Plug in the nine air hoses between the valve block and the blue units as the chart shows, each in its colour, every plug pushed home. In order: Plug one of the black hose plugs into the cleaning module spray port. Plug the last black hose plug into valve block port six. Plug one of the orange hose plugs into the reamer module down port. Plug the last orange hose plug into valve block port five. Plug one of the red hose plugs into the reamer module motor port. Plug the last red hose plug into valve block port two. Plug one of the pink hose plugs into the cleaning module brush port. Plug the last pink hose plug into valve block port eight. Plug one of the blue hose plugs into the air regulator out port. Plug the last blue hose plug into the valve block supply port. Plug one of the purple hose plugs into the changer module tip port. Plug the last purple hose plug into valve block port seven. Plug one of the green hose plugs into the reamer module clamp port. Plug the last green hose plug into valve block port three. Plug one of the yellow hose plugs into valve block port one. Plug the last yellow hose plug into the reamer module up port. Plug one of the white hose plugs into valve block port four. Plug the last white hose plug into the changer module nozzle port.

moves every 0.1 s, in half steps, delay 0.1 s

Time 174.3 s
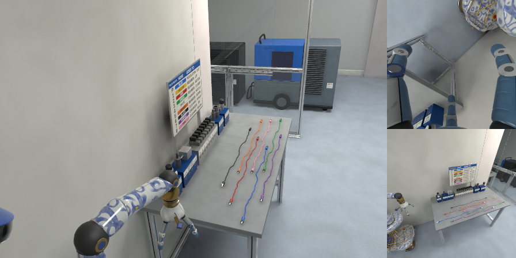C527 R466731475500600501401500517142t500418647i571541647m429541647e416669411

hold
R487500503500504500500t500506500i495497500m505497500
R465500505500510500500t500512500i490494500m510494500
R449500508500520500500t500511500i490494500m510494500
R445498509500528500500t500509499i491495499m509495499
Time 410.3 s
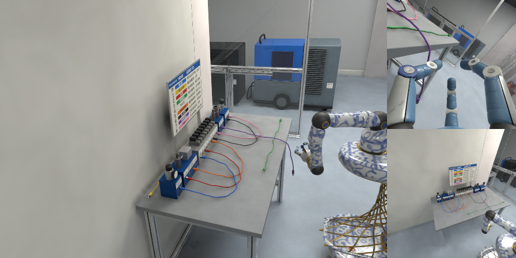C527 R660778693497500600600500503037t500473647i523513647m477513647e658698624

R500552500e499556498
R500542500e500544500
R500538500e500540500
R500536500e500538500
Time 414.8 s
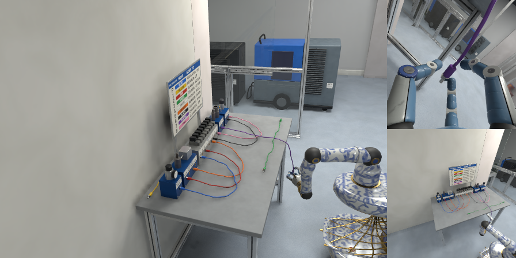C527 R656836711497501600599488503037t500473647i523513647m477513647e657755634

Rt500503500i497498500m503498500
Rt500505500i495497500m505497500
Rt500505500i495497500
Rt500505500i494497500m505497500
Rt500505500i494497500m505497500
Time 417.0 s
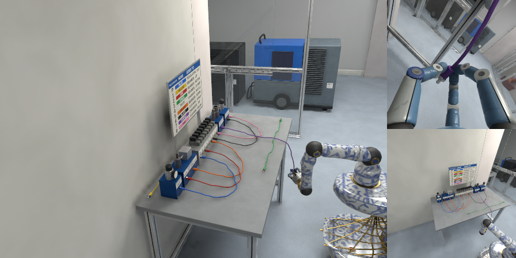C527 R657833708503518598599490499007t500483647i508507645m498507642e660739637

R505476483467512504500
R505476483467514504500
R505476483468514505500
R503476485468514505500
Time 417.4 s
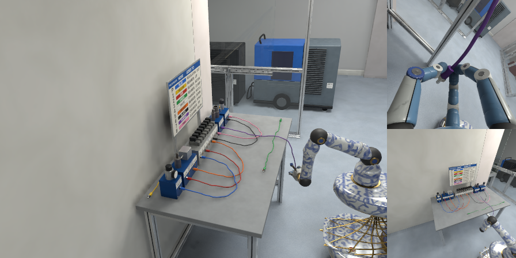C527 R658829704510540591599492492007t500483647i508507645m498507642e668722643

R503476485468514508500
R501478486468514508500
R500478487468514508500
R499478486468514508500
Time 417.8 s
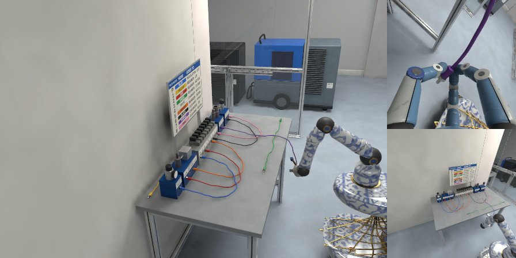C527 R659825700515561578599495485007t500483647i508507645m498507642e678709649

R499476486468514508500
R500478487469516510500
R498478488469516510500
R496478488469514510500
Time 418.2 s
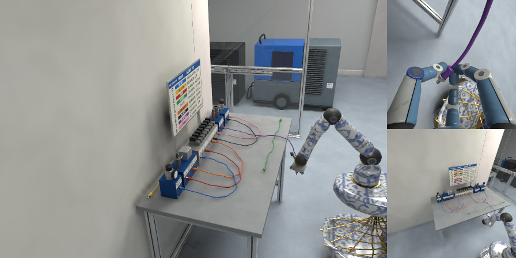C527 R659821697518577561597497475007t500483647i508507645m498507642e688700654

R496478488470516511500
R496478488469516512500
R496480488469516512500
R496480488469516512500
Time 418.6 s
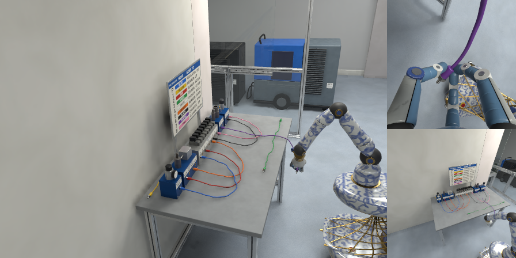C527 R658816694516590541594499466007t500483647i508507645m498507642e698695660

R494480489470516514500
R496478488470516514500
R496480488472516513500
R494482489473514514500
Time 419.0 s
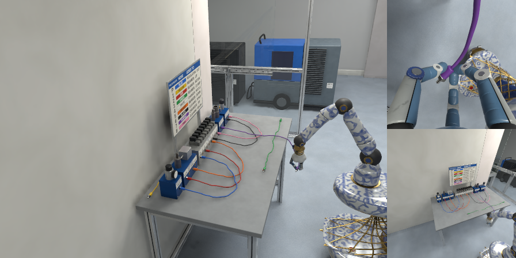C527 R657812690509598520590500456007t500483647i508507645m498507642e706692664

R495484491477514513500
R499488493480512511500
R498490494485510507500
R499492496489506506500
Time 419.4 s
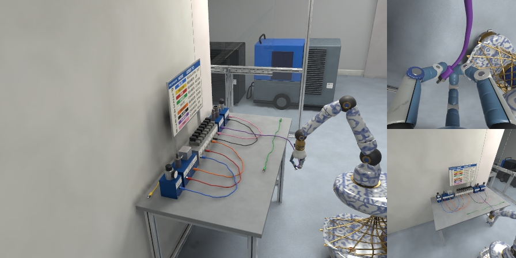C527 R656809688502600504585501448007t500483647i508507645m498507642e711691667

R500496497493504504500
hold
hold
hold
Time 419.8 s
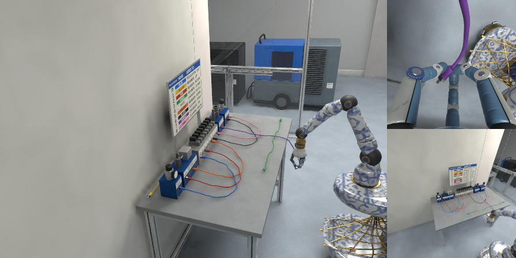C527 R655808688500600500584500446007t500483647i508507645m498507642e712691668

hold
hold
hold
R502500499
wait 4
R500496500
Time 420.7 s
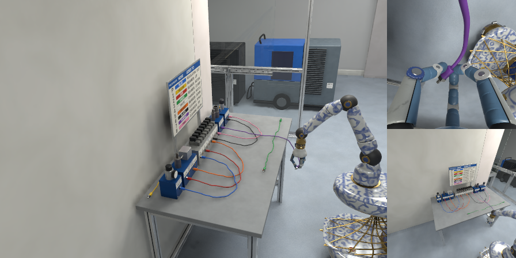C527 R655808687500600500584500446007t500483647i508507645m498507642e712691668

R500488500e502490499
R500476500e502478499
R500466500e500466500
R500458500e500458500
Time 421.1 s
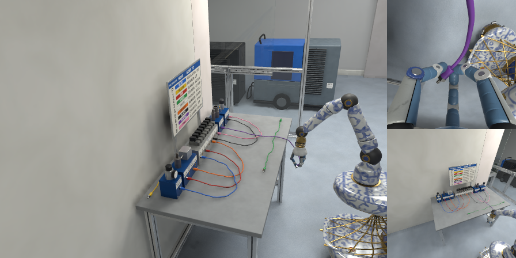C527 R656804687500600500584500446007t500483647i508507645m498507642e713687668

R500450500e502454499
R500446500e505452496
R500452500e503456497
R500458500e500458500
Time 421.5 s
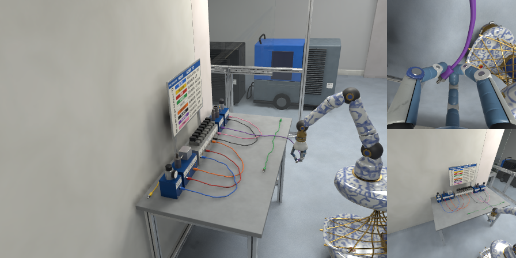C527 R655793687500600500584500446007t500483647i508507645m498507642e713677667

R500458500e500458500
R500456500e500458500
R500458500e501458502
R500460500e500458500
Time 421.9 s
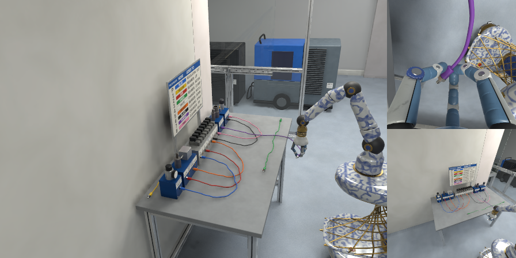C527 R655784687500600500584500446007t500483647i508507645m498507642e714668667

R500460500e500458500
R500456500e502458499
R500458500e500458500
R500456500e500456500
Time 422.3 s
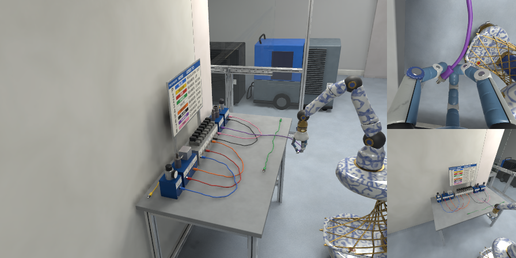C527 R655775687500600500584500446007t500483647i508507645m498507642e714659667

R500456500e500456500
R500456500e500456500
R500456500e500456500
R501460502e500458500
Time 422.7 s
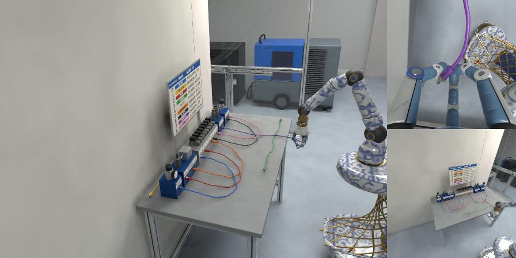C527 R655766687500600500584500446007t500483647i508507645m498507642e713650667

R500460500e500460500
R500460500e501460502
R500458500e500458500
R500460500e500458500
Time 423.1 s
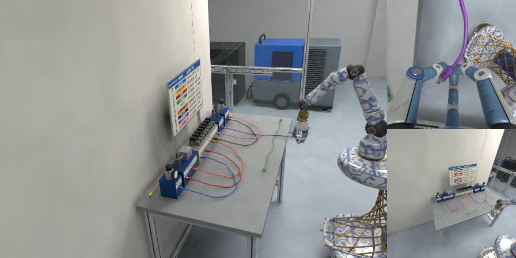C527 R655757687500600500584500446007t500483647i508507645m498507642e713641667

R500460500e500458500
R500462500e498460501
R500470500e494462505
R500482500e495476504
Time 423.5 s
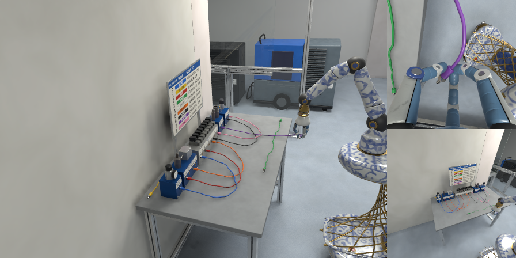C527 R656750687500600500584500446007t500483647i508507645m498507642e713633668

Re498490501
hold
hold
hold
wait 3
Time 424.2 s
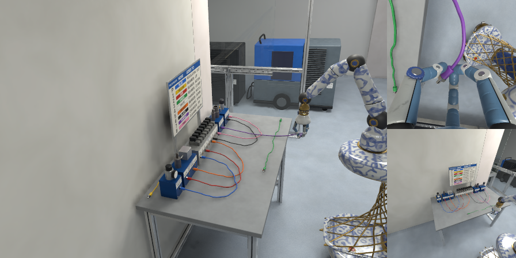C527 R655749687500600500584500446007t500483647i508507645m498507642e713632668

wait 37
B502500500
B507500500
B512500500
B518501500
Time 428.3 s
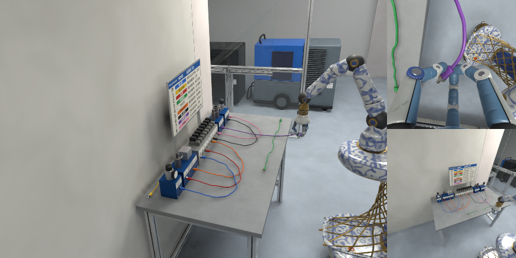C527 R653749688500600500584500446007t500483647i508507645m498507642e710632669

B523501500
B528501500
B532501500
B536501500
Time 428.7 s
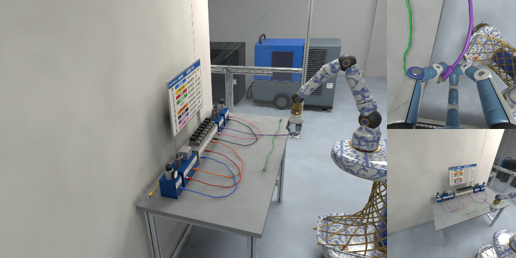C527 R642749692500600500584500446007t500483647i508507645m498507642e699632673

B540501500
B543501500
B545501500
B547501500
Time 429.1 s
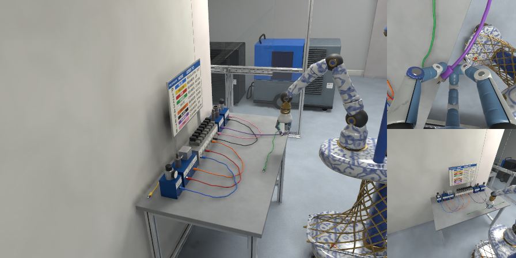C527 R626749698500600500584500446007t500483647i508507645m498507642e683632679

B547501500
B548501500
B548501500
B548501500
